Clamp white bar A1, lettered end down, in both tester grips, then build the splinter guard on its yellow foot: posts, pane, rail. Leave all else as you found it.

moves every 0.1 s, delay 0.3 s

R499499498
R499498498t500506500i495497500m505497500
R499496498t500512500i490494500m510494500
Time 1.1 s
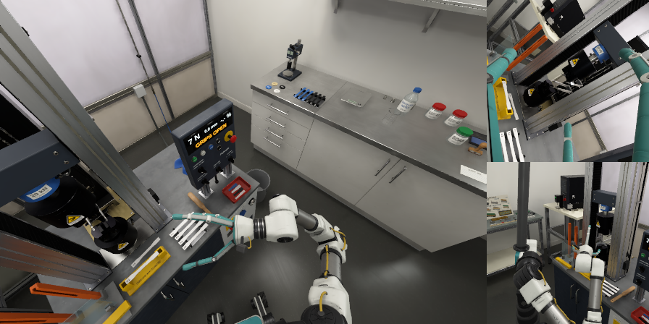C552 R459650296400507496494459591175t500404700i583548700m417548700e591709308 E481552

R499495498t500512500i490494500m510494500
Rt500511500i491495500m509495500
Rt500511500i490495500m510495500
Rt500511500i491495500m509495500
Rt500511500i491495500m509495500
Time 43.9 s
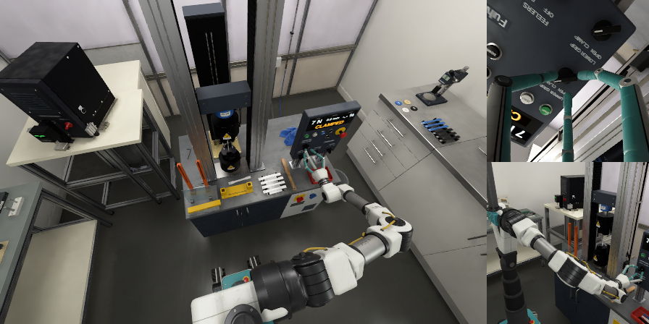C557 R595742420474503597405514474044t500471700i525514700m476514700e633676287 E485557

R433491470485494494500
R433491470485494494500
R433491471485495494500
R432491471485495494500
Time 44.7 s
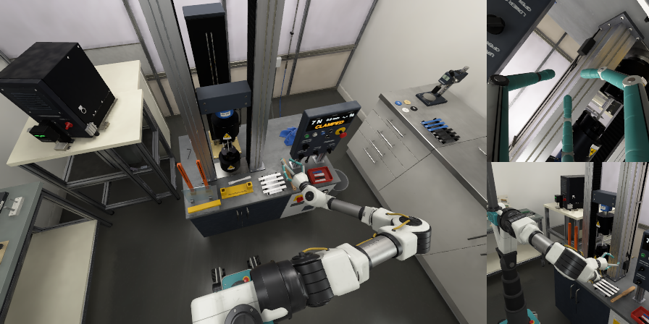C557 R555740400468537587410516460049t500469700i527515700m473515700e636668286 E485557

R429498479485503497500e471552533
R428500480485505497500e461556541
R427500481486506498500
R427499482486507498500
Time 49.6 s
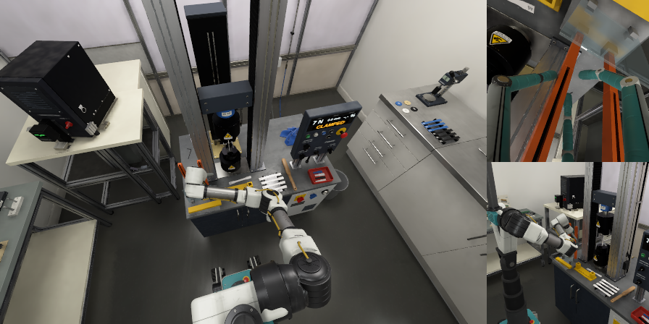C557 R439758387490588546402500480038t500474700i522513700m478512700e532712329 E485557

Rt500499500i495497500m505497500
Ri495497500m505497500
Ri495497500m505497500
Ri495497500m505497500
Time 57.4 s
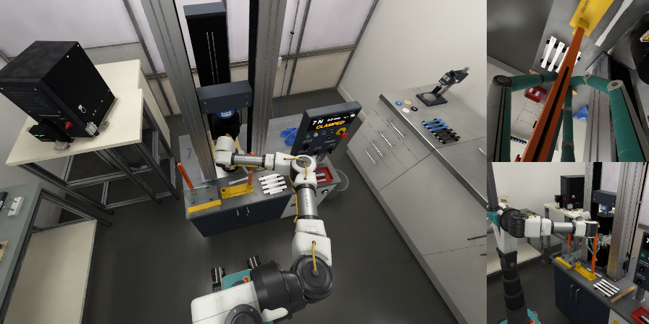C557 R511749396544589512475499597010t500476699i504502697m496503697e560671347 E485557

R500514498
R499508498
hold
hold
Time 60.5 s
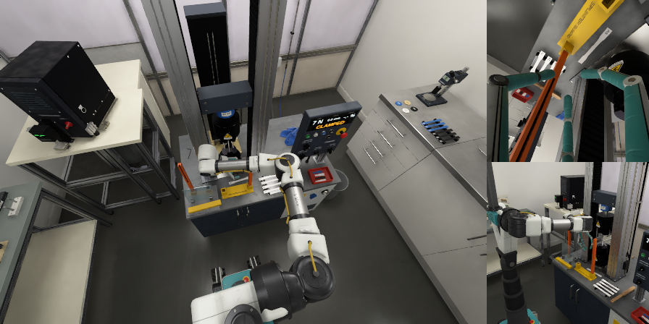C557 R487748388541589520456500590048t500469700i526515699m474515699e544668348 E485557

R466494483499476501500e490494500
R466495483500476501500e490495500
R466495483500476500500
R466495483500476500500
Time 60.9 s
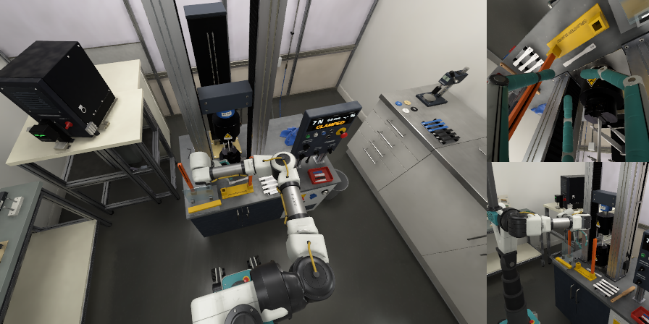C557 R475747384534589530433501574048t500469700i526515699m474515699e540666348 E485557

R467494483499476500500
R467495483499476500500
R467495484499476501500
R467495484499476501500
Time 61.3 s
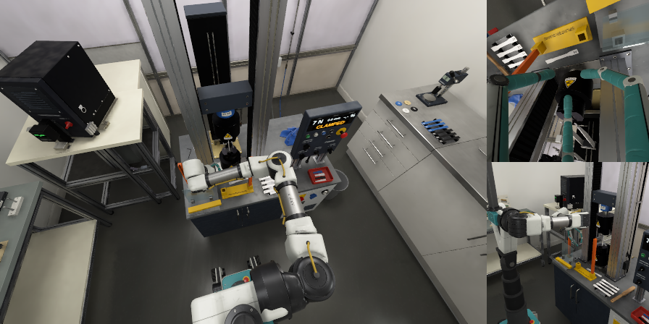C557 R464745379524590537415501553048t500469700i526515699m474515699e536664348 E485557

R466494484499475501500
R466494484500475500500
R467495484500476500500
R467495484500476500500
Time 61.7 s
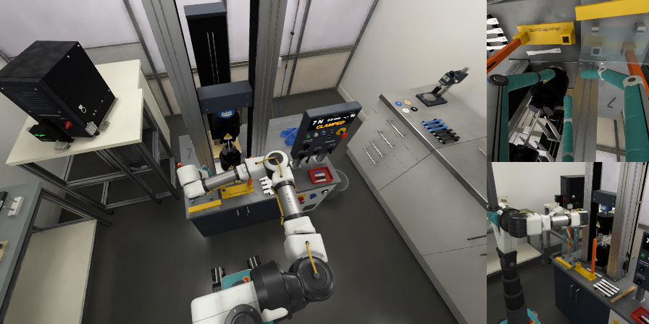C557 R452744374513590541404501528048t500469700i526515699m474515699e533663348 E485557

R466495485499476501500
R464495487499478501500
R461496490499480501500
R456498494500485501500
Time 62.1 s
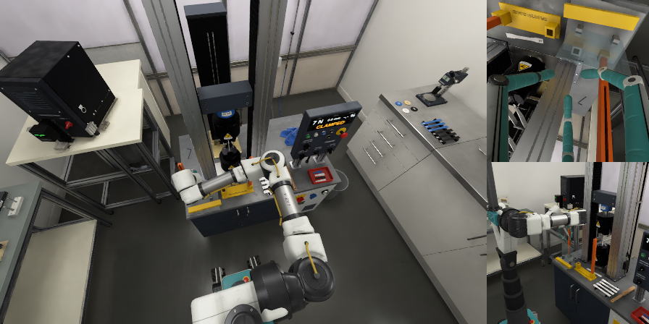C557 R441743369501590543400501500048t500469700i526515699m474515699e530662347 E485557

R454500498500490500500
R459501501500494500500
R468501502
R481501502
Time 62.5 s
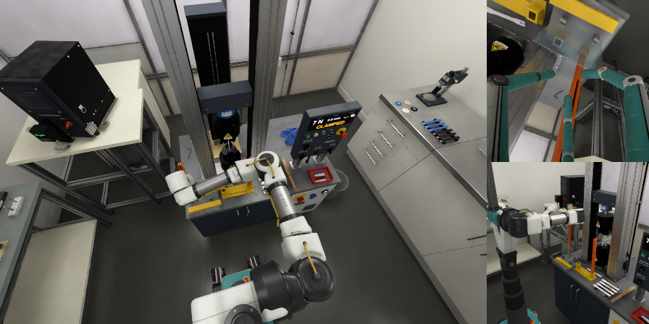C557 R427742367493591542402500482048t500469700i526515699m474515699e522663345 E485557

hold
hold
R500499499
hold
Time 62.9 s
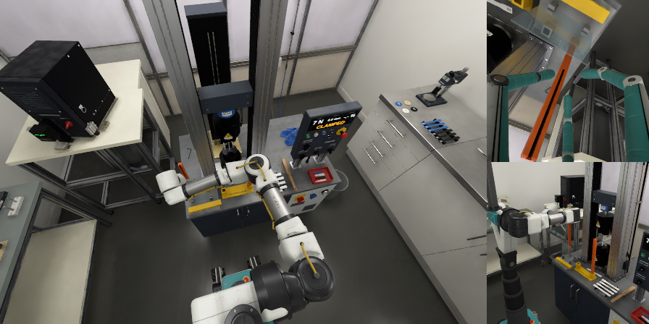C557 R419743368492591541402501479048t500469700i526515699m474515699e516664343 E485557

hold
R499501500
R499504503
R498510509
R496517514
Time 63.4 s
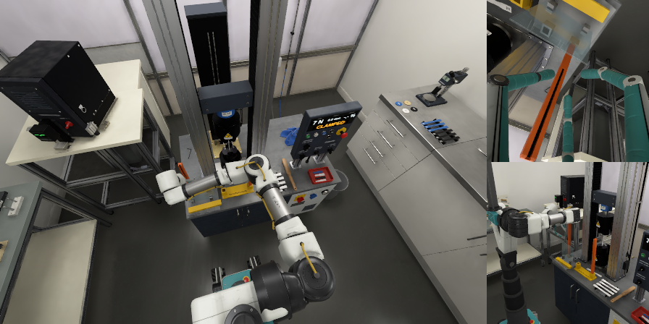C557 R419743368491591541402500479048t500469700i526515699m474515699e516664343 E485557

R495522520
R494525523501501501500
R493524524
R494522521
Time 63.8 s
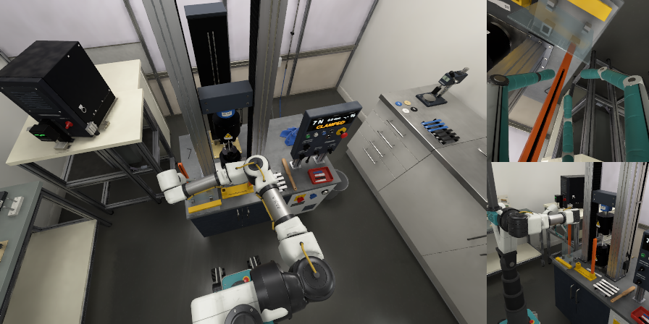C557 R418747371492591541402500479048t500469700i526515699m474515699e515667343 E485557

R495517518
R496512512
R497507507
hold
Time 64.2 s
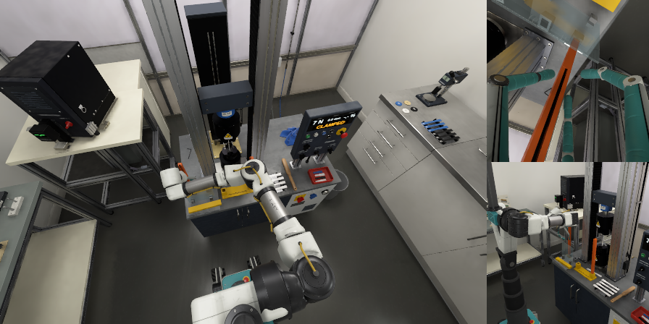C557 R416755379491591541402500480048t500469700i526515699m474515699e512671341 E485557

hold
R499499499
Rt500505500i496498500m504497500
hold
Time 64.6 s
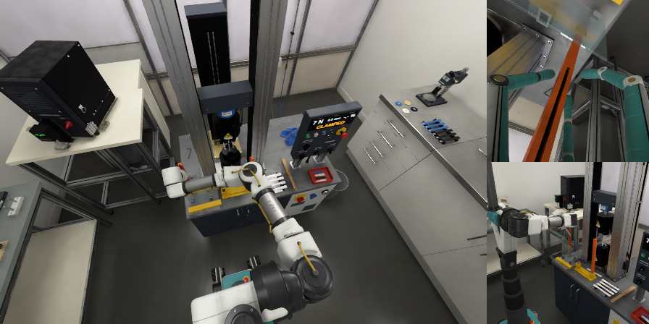C557 R415757382491590542402500480048t500469700i526515699m474515699e511673340 E485557

Rt500505500i496498500m504497500
Rt500505500i496497500m504498500
Rt500505500m504498500
Rt500505500i496498500m504498500
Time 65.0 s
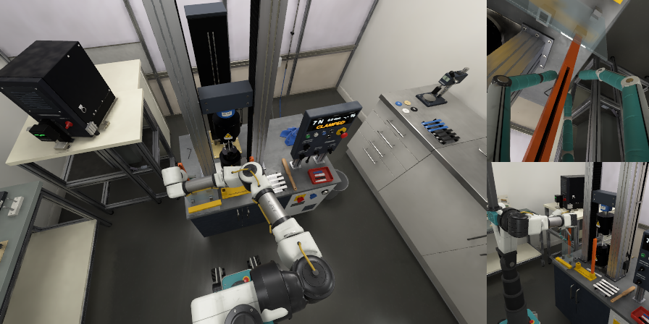C557 R415757382491590542402499480039t500474700i522513699m478512699e511673340 E485557

Rt500500499i496498500m504498500
Rt500498500i496498500m504498500
Ri496498500m504498500
Ri496498500m504498500
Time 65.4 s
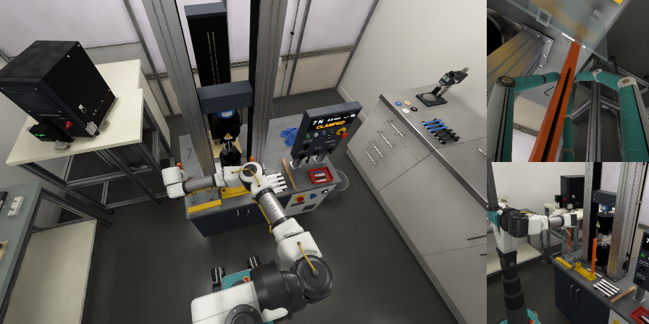C557 R415757382491590542402500480029t500478700i518510699m483510699e511673340 E485557

Ri496498500m504498500
Ri496498500m504498500
Ri496497500m504497500
Ri496497500m500499500
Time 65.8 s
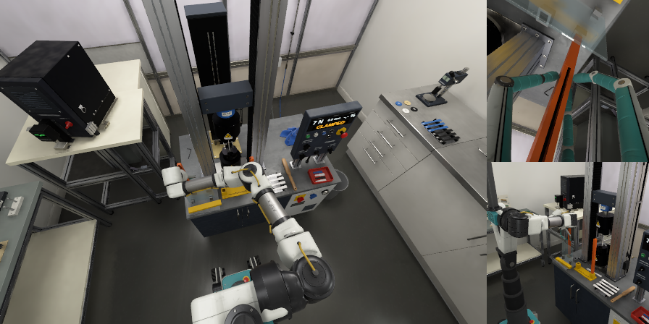C557 R415757382491590542402499480023t500476700i513508699m488507699e511673340 E485557

Ri496497500
Rt500503499i499499499m503498499
Rt500515495i486491493m518490493
Rt500526491i473483485m530483485
Rt500532488i468479481m532478481
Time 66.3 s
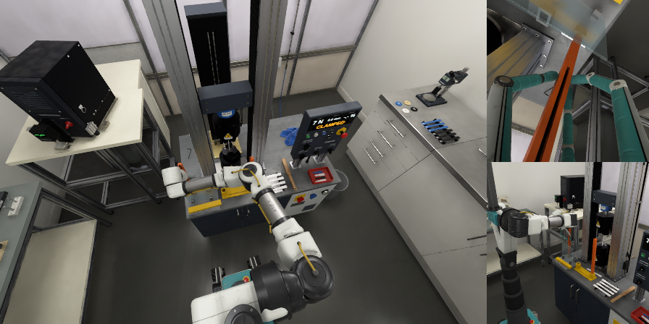C557 R415757382491590542402499480019t500475700i509506700m489506700e511673340 E485557

Ri470479482m527478483
R500496498i471478482
R500492498t500530489
R499484499m526477483e499488502
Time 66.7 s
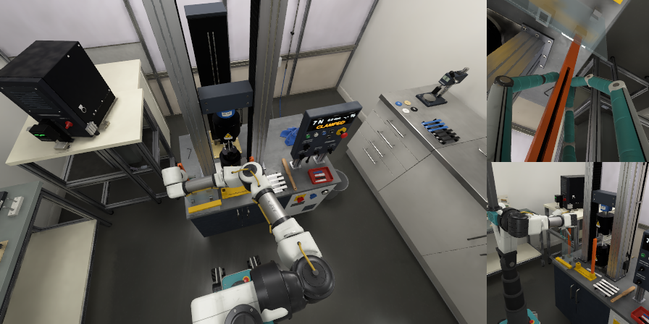C557 R415758382491590542402500480010t500478698i504505697m497505698e511673340 E485557

R499475499e500483503
R499469499i472477482e500482503
R500466498
R500469498i473476482m525476483
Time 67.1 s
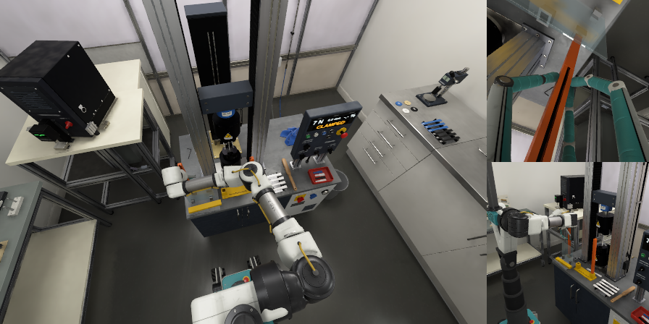C557 R415755382491590542402499480010t500478698i504505697m496505698e512670340 E485557

R500476498500500499500
R499484498
hold
Ri474476483m524475484
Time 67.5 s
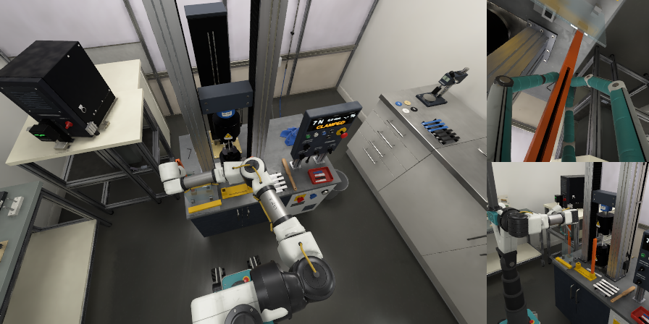C557 R415746382491590542402499480010t500478699i504504697m496505698e513665342 E485557

hold
hold
R503498498500497500500
R508497498500494500500i475476483m522475484
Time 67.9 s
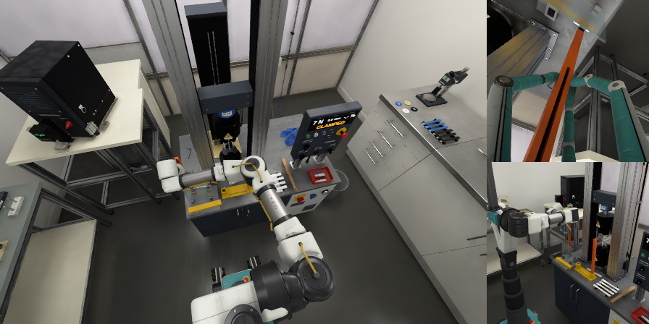C557 R416743382491591542402500480010t500478699i504504697m496504698e512664342 E485557

R517497499500488500500
R524496500500484500500
R530496500500480500500
R533496499500478500500i476476484m521475485e551492512
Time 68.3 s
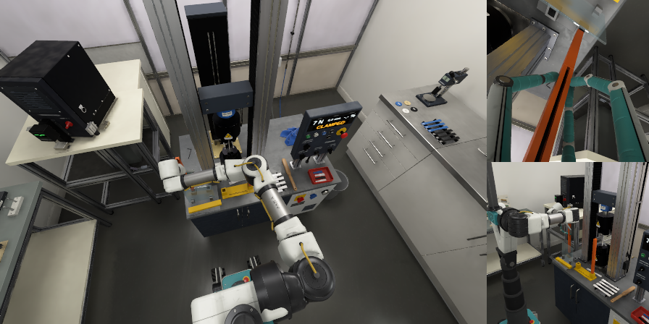C557 R418743382489591541403500474010t500477699i504504697m496504698e517664343 E485557

R534496499500476500500
R534496499500476500500
R534496499500476500500
R534496498500476500500i477476484m520475485
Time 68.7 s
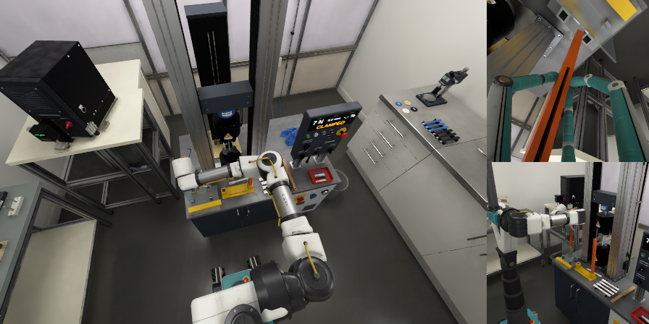C557 R427742382479590537412500452010t500477699i504504697m496504698e533662347 E485557

R534496499500476500500
R534496499500476500500
R533495500500475500500i478475485m519475486
R533495500500475500500
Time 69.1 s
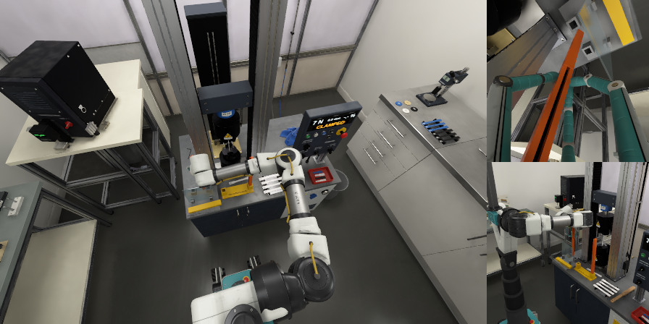C557 R438742381470590530429500430010t500477699i504503697m496503698e549660349 E485557

R532495500500476500500e539491494
R531496500500476500500e536490493
R528497500500476500500t500533488i479475485m518475486e528491494
R525498500500476500500
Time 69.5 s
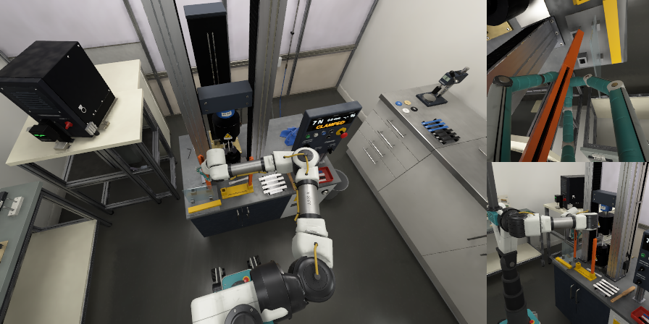C557 R448741381462590521451500413010t500476699i504503697m496503698e564658347 E485557

R523499499500476500500
R522499500500476500500i480475485m517475487
R521499500500476499500
R520499500500475499500
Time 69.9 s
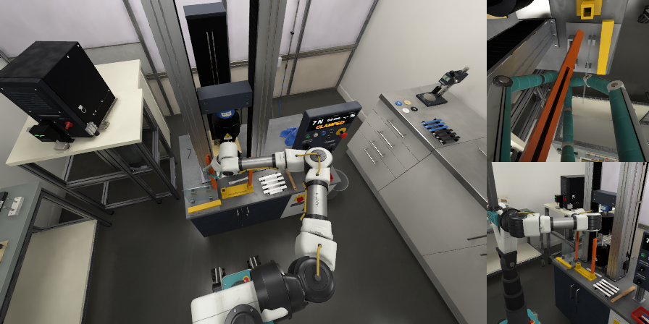C557 R456741381458590509477499403010t500476699i504503697m495503698e572656346 E485557

R519499499500476500500i481475486m516475487
R518499499500477500500
R515500499500481500500e503502499
R512502499501485500500i482474486m516475488
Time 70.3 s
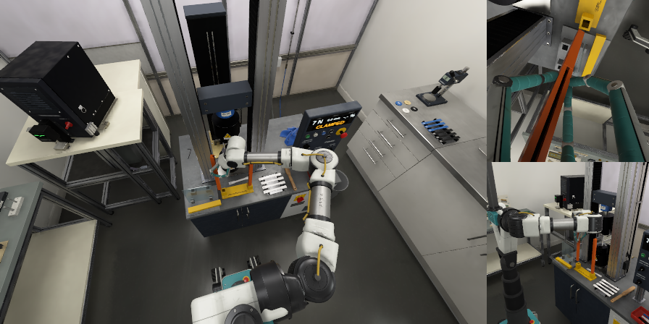C557 R463741381457590497504499400010t500476699i503503697m495503698e576657344 E485557

R507504499501491500500
R503505499
R501504499
R500503498
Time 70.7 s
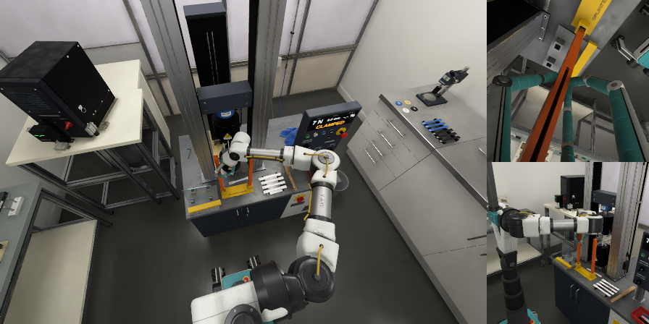C557 R468742380458590489523499403010t500476699i503502697m495502698e577657344 E485557

hold
hold
hold
R499499498
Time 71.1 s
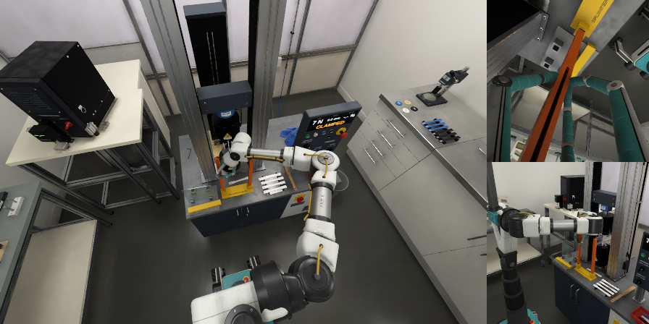C557 R468744380458590489524499403010t500476699i503502697m495502698e577658344 E485557

R498499498
R498500498
R498500498
R499501498
R499502498
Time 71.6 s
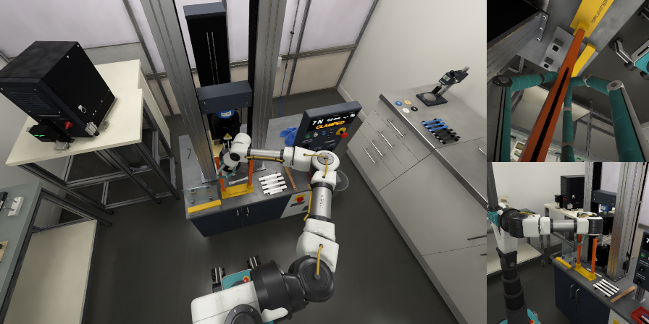C557 R468745380458590489524499403010t500476699i503502697m495502698e576659344 E485557

R500503498
R500503499
R500502499
hold
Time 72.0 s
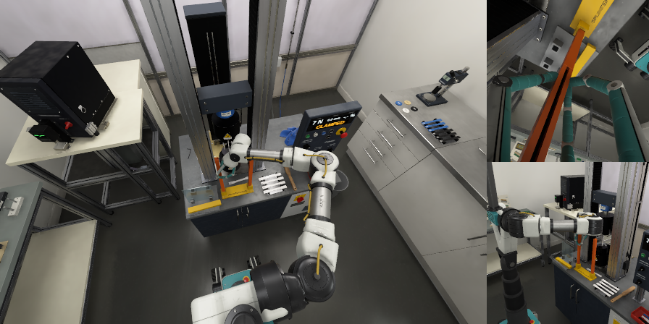C557 R468746380458590489524499403010t500476699i503502697m495502698e576659344 E485557

hold
R499500498
R499498498t501534487i483475487m515475488
R499496498
R499494498
R499493499
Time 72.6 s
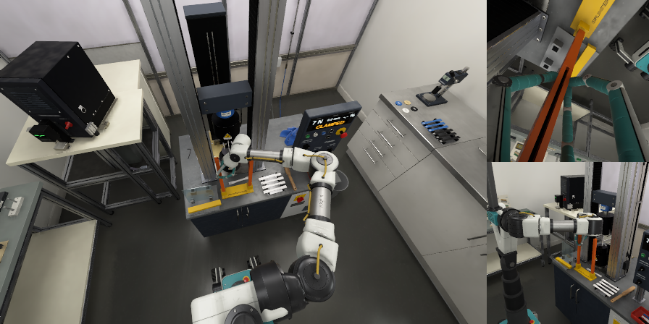C557 R468746380458590489524500403010t500475699i503502697m495502698e576660344 E485557

R499493499
R500494499
hold
hold
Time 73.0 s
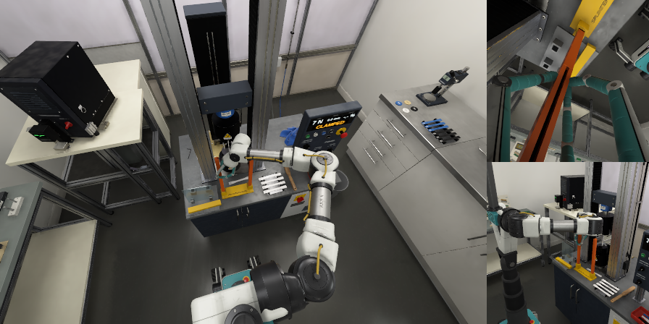C557 R468745380458590489524499403010t500475699i503502697m495502698e576659344 E485557

hold
R501498496501498501500
R502498495
R502499495502498501500
R501500497
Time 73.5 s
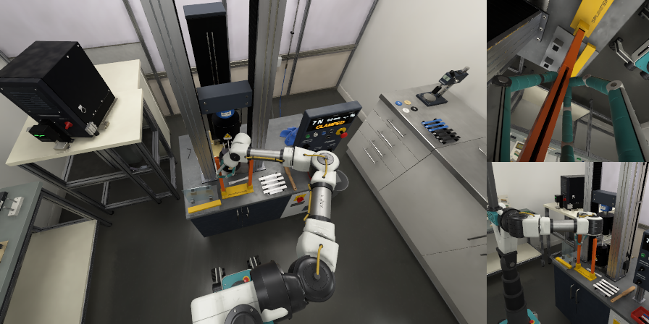C557 R468745380458590489524500403010t500475699i503502697m495502698e577659344 E485557

R501501498
R500502498
R500503498
R499504498
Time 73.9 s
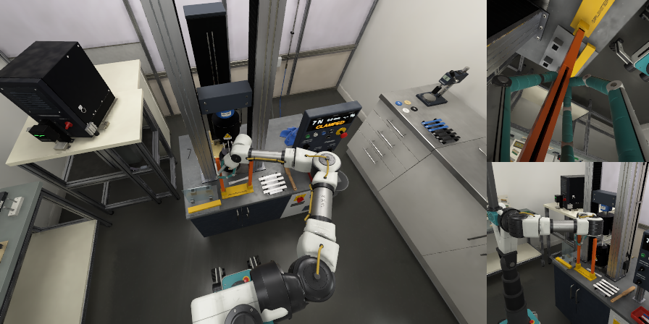C557 R468745379458590490526501403010t500475699i503502697m495502698e578659344 E485557

hold
hold
hold
hold
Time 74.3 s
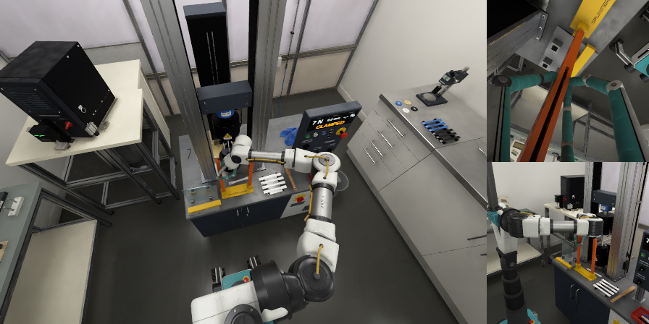C557 R469747379458590490526501403010t500475699i503502697m495502698e578660343 E485557

R500502499e500500500
R500506499e498502501
R500514499e497505501
R499520499500500500500
R500523498
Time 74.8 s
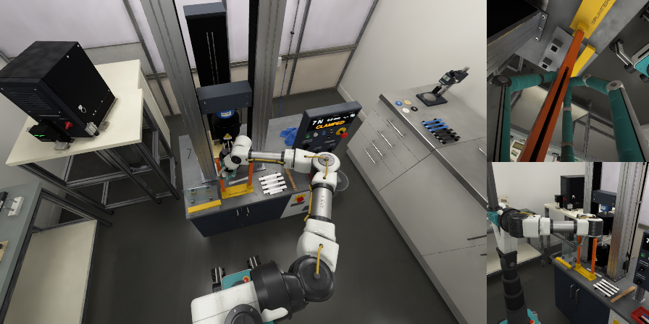C557 R469748379458590490526501403010t500475699i503502697m495502698e578660344 E485557

R500521498
R500514498
R500508498
R499503499
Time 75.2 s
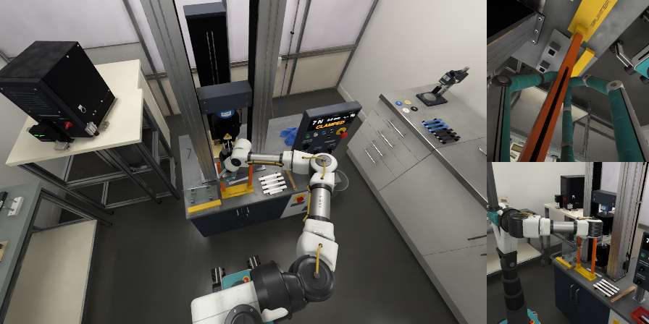C557 R469755379458590489526501404010t500475699i503502697m495502698e577663344 E485557

hold
hold
hold
R500499498t500527491i488481491m512482492
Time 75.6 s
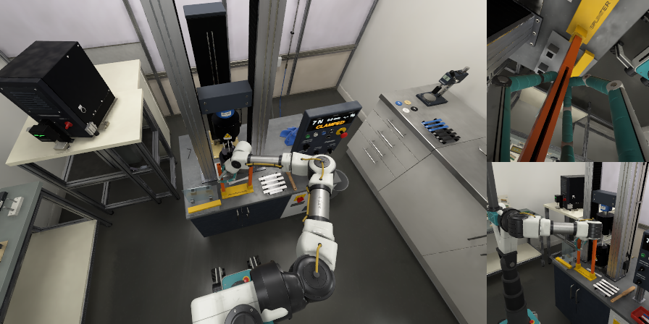C557 R469758379458590489526501404010t500475699i503502697m495502698e576665344 E485557

Rt500509498i496493498m504494498
R500498498t500499500i501500500m499500500
Rt500499500i501500500m499500500
Rt500499500i501501500m498501500
Rt500499500i502501500m498501500
R499499499t500495500i507504500m493504500
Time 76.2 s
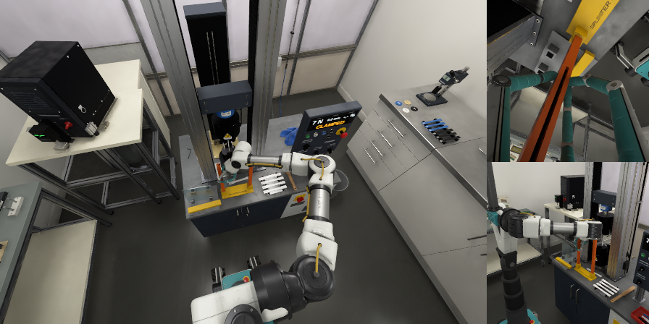C557 R469758379458590490526501403014t500472699i505503698m493503698e576665344 E485557

Rt500488500i518510501m484510501
Rt500491500i518510501m484510501
Rt500497500
Rt500503500
Rt500504500m499501500
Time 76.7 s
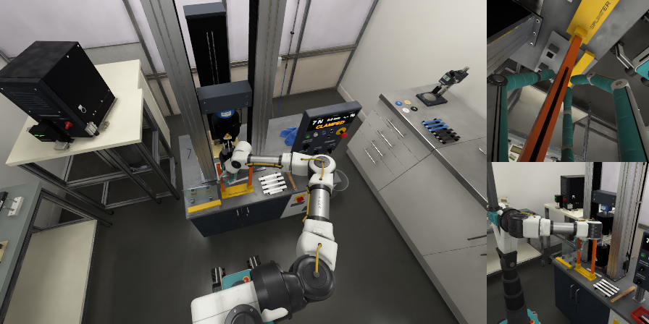C557 R469758379458590490526501403040t500463699i517510699m481510699e576665344 E485557

Rt500504500
Rt500504500
Rt500505500
Ri501500500
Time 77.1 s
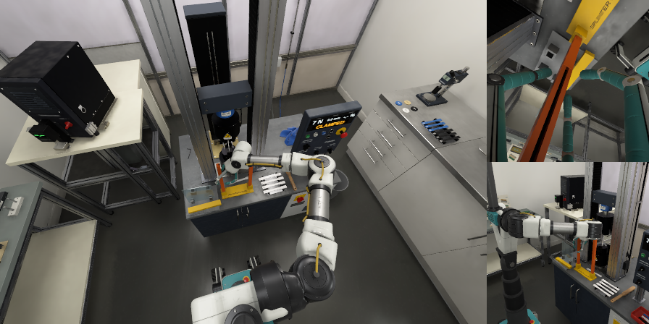C557 R469758379458590490526501403049t500465699i525515699m474514699e576665344 E485557

hold
hold
hold
R499496499t500499500m499501500
